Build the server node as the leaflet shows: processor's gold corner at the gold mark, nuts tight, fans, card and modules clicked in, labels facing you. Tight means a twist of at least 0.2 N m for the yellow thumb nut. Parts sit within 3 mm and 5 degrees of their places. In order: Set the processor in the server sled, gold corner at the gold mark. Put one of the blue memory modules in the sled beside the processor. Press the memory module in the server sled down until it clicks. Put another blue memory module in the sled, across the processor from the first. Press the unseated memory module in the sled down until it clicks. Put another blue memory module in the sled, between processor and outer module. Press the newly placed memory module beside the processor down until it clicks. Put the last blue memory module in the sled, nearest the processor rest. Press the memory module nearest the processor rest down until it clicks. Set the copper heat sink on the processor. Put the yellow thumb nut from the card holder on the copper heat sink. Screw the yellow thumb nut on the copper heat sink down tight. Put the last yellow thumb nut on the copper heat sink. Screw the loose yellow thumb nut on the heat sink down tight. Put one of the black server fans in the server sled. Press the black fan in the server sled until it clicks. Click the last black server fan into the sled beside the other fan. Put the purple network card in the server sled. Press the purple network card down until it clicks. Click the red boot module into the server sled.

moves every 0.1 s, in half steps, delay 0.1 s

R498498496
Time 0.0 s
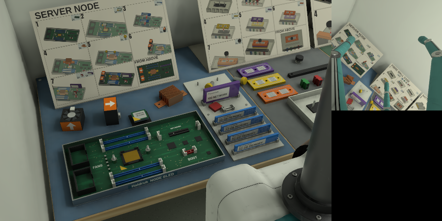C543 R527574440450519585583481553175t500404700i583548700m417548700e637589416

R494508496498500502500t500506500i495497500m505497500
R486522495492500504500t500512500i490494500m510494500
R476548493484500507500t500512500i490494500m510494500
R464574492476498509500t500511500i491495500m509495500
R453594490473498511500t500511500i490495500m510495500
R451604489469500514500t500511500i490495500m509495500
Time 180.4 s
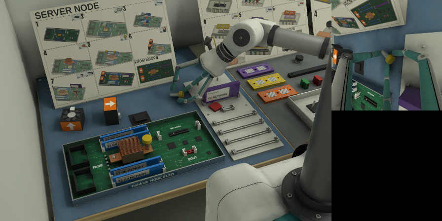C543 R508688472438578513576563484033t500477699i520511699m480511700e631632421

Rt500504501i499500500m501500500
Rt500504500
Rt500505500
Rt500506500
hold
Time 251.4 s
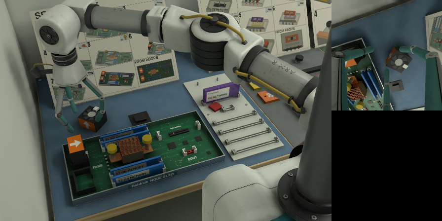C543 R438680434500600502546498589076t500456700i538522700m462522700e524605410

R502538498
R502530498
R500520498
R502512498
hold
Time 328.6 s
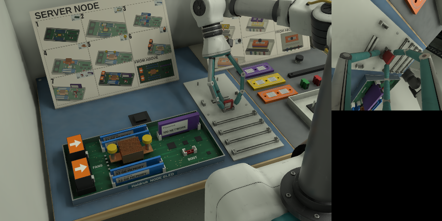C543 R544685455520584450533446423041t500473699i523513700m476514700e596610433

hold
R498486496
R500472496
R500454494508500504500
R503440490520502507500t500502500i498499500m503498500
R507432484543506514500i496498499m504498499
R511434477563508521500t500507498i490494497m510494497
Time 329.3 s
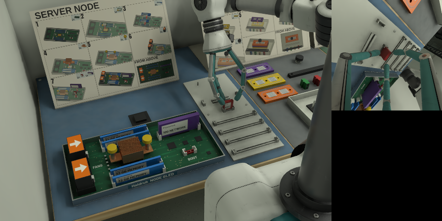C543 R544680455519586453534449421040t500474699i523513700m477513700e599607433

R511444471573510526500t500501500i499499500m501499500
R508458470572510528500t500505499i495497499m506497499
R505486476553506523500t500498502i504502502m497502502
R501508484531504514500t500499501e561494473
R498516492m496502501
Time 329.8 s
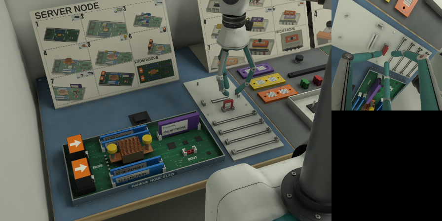C543 R545671454503600495533494406026t500479699i516509698m484509699e625596424

hold
hold
hold
hold
R500508496
R498518496
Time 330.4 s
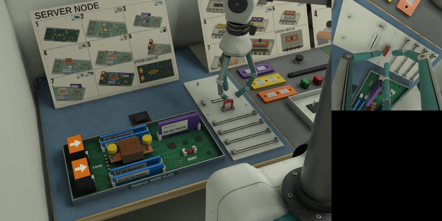C543 R545674453500600500532500405033t500477700i520511700m480511700e628596423

R498532498502498498500
R498538498
R498540498
R500536498
R500526498
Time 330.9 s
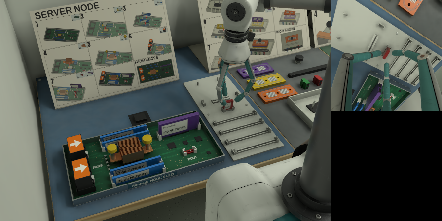C543 R545680453501600500533500406033t500477700i520511700m480511700e627598424

R500516498
hold
R498502498
hold
Rt500503500i497499500m503499500
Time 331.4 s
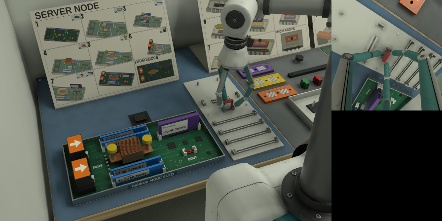C543 R545684454501600501533500406033t500477700i520511700m480511700e627600424

Rt500509500i492496500m507496500
Rt500512500i489494500m511494500
Rt500502499i498499499m502499499
Rt500507498i491495497m509495497
Rt500515494i482489492m518489492
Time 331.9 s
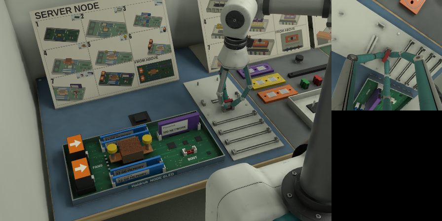C543 R545684454501600501533500406016t500485699i512507699m488507699e627600424

Rt500523491i473484487m527484487
Rt500522491i479485489m521485489
Ri482485490m518485490
Rm518485491
Ri482484490
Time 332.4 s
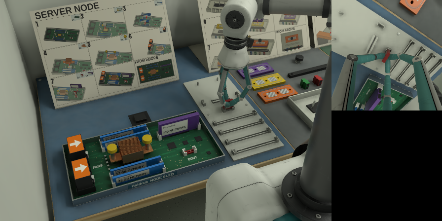C543 R545684454501600501533500406004t500489698i504506697m496505697e627600424

Rt500520492i483484490m517484490
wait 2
R500490496
R498480494i483483490m516483490
R489466483
R476456467
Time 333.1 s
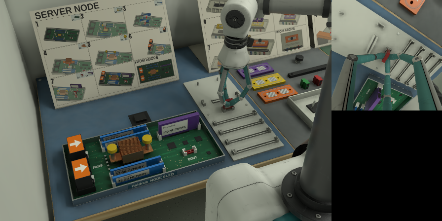C543 R545683454501600501533500406004t500489698i504505697m496505697e627600424

R457452438500500502500t500521492i484482491m516483491
R437454411
R422464392e461472512
R416474382500498502500
R413484378500498502500i485482491m515482491
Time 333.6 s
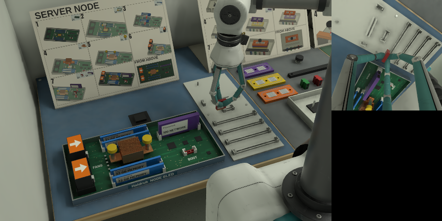C543 R536675442500600501533501406003t500488698i504505697m495504697e623595425

R413494376500498504500
R415504376
R420516382500500504500
R435526407i486482491m514482491
R457534436500500502500
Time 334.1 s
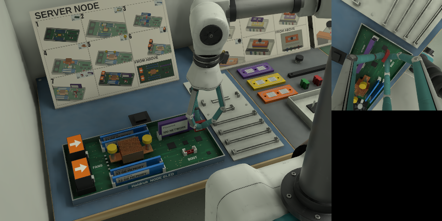C543 R519674418498600502534502406003t500488698i504504697m495504697e607592429

R476526465
R491516482
Ri487482491m513482491
hold
hold
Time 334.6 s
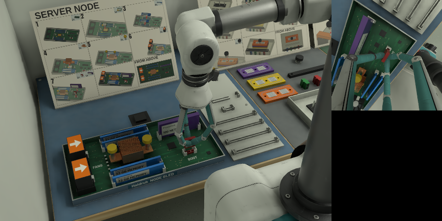C543 R513679410497600502534503406003t500488698i504504697m495504697e600593431

R498498498i488481491
hold
hold
R498496498t500523491i489481491m512482492
hold
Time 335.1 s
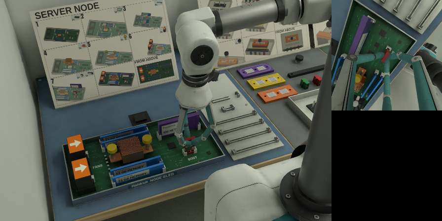C543 R513679410497600502534503406003t500487698i504504697m495503697e600593431

hold
R498498498502500500500
R496500496504500498500
R496502496504500496500i490481492m510482492e486488499
R496504494504502494500e486490501
R498508494504502496500
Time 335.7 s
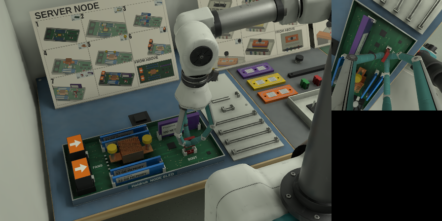C543 R513679410498600503534503406003t500487698i504503697m495503697e599593431

R498512496
R500516496
R500516496
R500514496
R498510498i491481493m509482493
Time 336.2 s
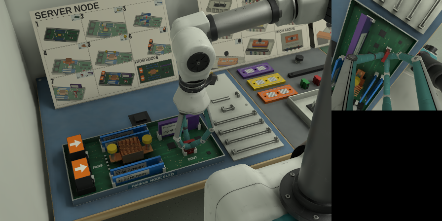C543 R513681409500600504533504406003t500487698i505503697m495503697e596592431

hold
R498510500
hold
hold
R498504500
R498498500
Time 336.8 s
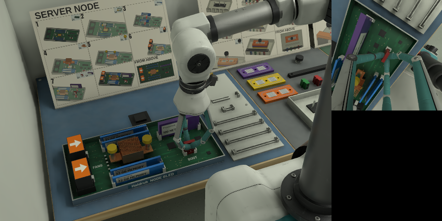C543 R513682409499600505533505406003t500487698i505503697m495503697e596593431

R500492498
R500488496
R502490496
R502494494
R502504496
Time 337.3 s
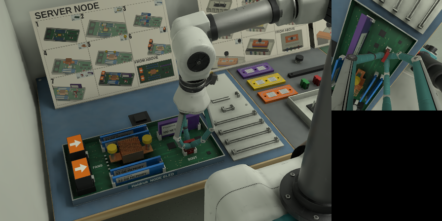C543 R513681409500600505533504406004t500487698i505503697m495503697e597592431

R500512496
R500514496
R498514498
hold
R498506498
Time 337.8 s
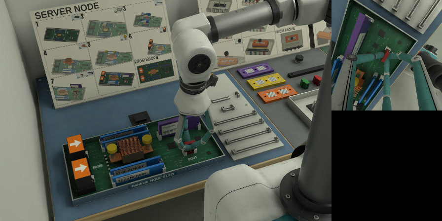C543 R513682409500600505533504406003t500487698i505503697m495503697e597593431

hold
hold
R500508498t500542478i475473481m525474482
R500512498t500556464i456464463m543465464
R500518500t500557464i455463462m544464463
R498520500t500550471i456462462
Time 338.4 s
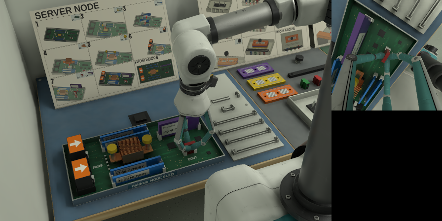C543 R513683409500600505533505406002t500489697i504504697m496504697e597593431

R498522502i457463463
R496522504
R498522504t500550475i448470458m551470459
Rt500551474
R498516502
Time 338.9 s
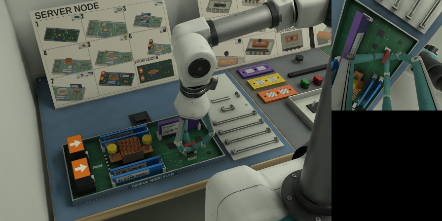C543 R513684409500600504533504406001t500488695i503503696m497503695e596594431

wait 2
R498508500
R498500500
R498498500
R498496500t500539483i459475471m541475472
Rt500513496i485490493m515491493
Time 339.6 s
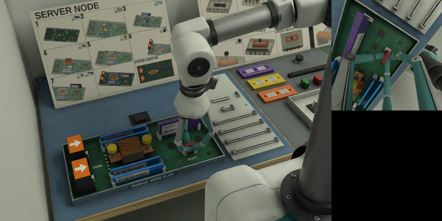C543 R513684409500600504533504406001t500488695i503504696m497504696e596594431

Rt500499500i500499500m500499500
Rt500498500i501499500m500499500
R498498500t500499499
Ri499499499m501499499
hold
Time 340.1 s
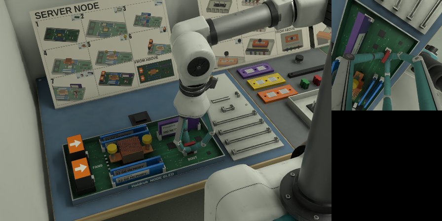C543 R513684409500600504533504406007t500486695i505505697m495505697e596594431

hold
Rt500502499
hold
R498496498
Rt500502500
Rt500503500
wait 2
Ri498498499
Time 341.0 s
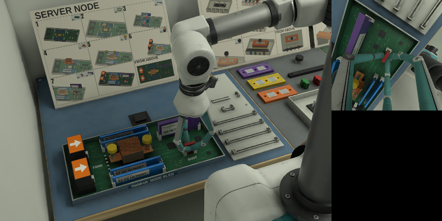C543 R513684410500600504533504406006t500486695i505505697m495505696e596594431

Rt500503499i498497499m502498499
Ri497497499m502497499
hold
R500498496i497496499m503497499
Rt500503498i497496498m503496498
Ri496496498
R500498498m502498499
hold
Rt500504499i496496498m503498499
hold
R500492498m502499500
R500480498t500505499i495496498
R500470498m502499499
R498462496
R498468500t500501501i493493497m507494498
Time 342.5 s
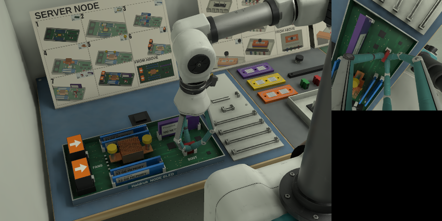C543 R513682410500600504533504406006t500486695i504505697m494505697e597593431

R496480506496500498500t500504500i486490494m516490494
R495492514494500498500t500506499i485491493m517490493
R493498518494500500500t500493504i506506503m495505503e506506500
R493500514494500500500t500496504
hold
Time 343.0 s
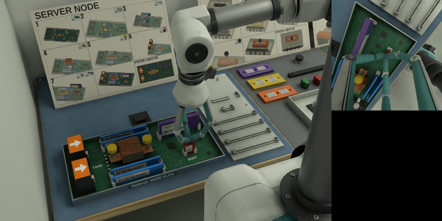C543 R513678411500600502533502406001t500489696i504499697m495500697e598592431

R498500502t500503501
Rt500511496i486492494m514492494
Rt500528487i466480481m535480480
Rt500499501i503502502m497502501
R498496498i506505503
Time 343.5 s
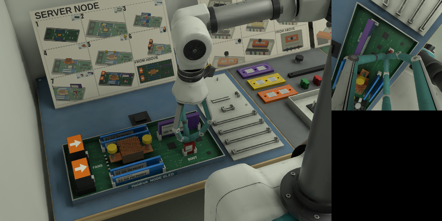C543 R512678413500600500533500406000t500493697i504501697m496501697e598593431

R498482496502502502500i507505503m494505503
R496466496504506506500i504502501
R494450492511512513500i501501500m499501500
R491438490517518521500t500498500i502501500m498501500
R489434489522524529500t500492500i507504500m493504500
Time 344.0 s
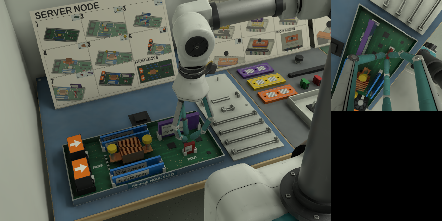C543 R512674413497600502531503405010t500489700i510506700m490506700e600590430

R487432487524528533500t500487500i511507500m489507500
R485432487524528537500t500484500i514508500m486508500
R485434485522528537500t500483500i515509500m485509500
R485436485520526539500t500483500i515509500m485509500e543464476
R485438485518526539500t500485500i514508500m486508500
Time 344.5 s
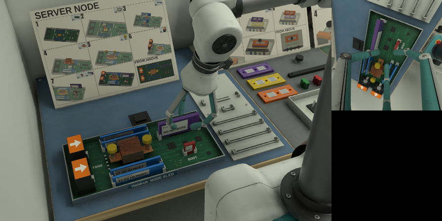C543 R508661412477595520510523403047t500469700i526515700m474515700e608583426

R485438487518526539500
R485440487516526541500
R485442487516524541500
R485446487514522541500
R487454489512518535500
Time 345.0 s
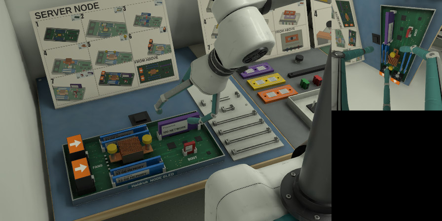C543 R504648411457582537485534407078t500455700i539523700m461523700e613576422

R489464491509514528500
R492478492507508518500
hold
hold
hold
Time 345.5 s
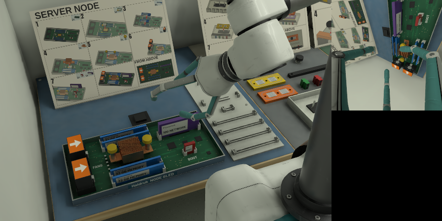C543 R502641410447571547470536412078t500455700i539523700m461523700e614574421

R498498498500500500500
hold
hold
hold
R500500498
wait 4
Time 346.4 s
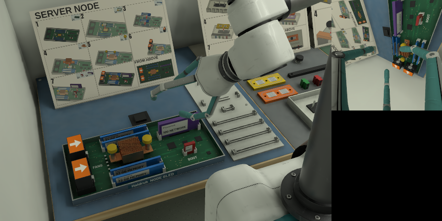C543 R502641410447571547470536412078t500455700i539523700m461523700e615574421

hold
hold
hold
hold
hold
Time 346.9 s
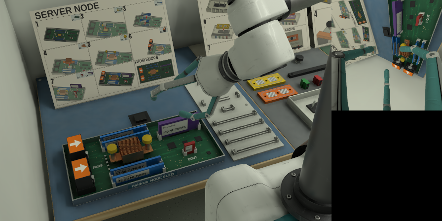C543 R502641410447571547470536412078t500455700i539523700m461523700e615574421

hold
hold
hold
hold
hold
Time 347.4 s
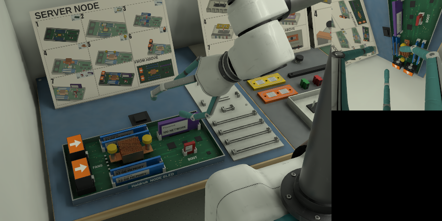C543 R502641410447571547470536412078t500455700i539523700m461523700e615574421

done
